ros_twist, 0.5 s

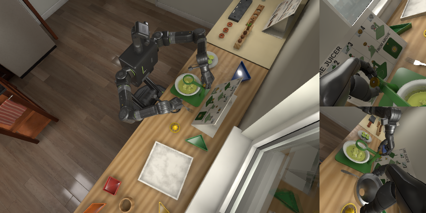R 493 -207 261, 0 0 -100, 15 99 0, 85, tips 15 -4 125, 23 96 126, 6 97 126, -10 43 56, -22 42 51. L 560 93 182, 0 0 -100, -90 45 0, 24, tips 15 -27 125, 23 -67 126, 6 -67 126, -10 -40 66, -22 -39 60. Base. Camera 772 -598 1387, -29 27 -92, 80 59 -8

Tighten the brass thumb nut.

right_twist: {linear: {x: 0.000, y: 0.000, z: 0.000}, angular: {x: 0.00, y: 0.00, z: 0.00}}
right_gripper: {position: 0.070}
right_thumb: {thumb_x: 0.000, thumb_y: 0.000, thumb_z: 0.000}
right_index: {index_x: 0.000, index_y: 0.000, index_z: 0.000}
right_middle: {middle_x: 0.000, middle_y: 0.000, middle_z: 0.000}
right_ring: {ring_x: 0.000, ring_y: 0.000, ring_z: 0.000}
right_little: {little_x: 0.000, little_y: 0.000, little_z: 0.000}
left_twist: {linear: {x: 0.000, y: 0.000, z: 0.000}, angular: {x: 0.00, y: 0.00, z: 0.01}}
left_gripper: {position: 0.005}
left_thumb: {thumb_x: 0.007, thumb_y: -0.058, thumb_z: -0.025}
left_index: {index_x: -0.003, index_y: 0.027, index_z: -0.010}
left_middle: {middle_x: -0.002, middle_y: 0.026, middle_z: -0.012}
left_ring: {ring_x: 0.000, ring_y: 0.000, ring_z: -0.006}
left_little: {little_x: 0.002, little_y: -0.001, little_z: -0.005}
cmd_vel: {linear: {x: 0.000, y: 0.000}, angular: {z: 0.000}}
